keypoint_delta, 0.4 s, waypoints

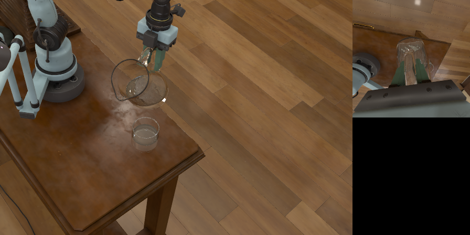R 21 755 808, -5 99 -11, 88 -1 -47, 25. Camera 947, 9 77 63, 99 -12 0

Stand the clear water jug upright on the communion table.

R439536549499472400457472430
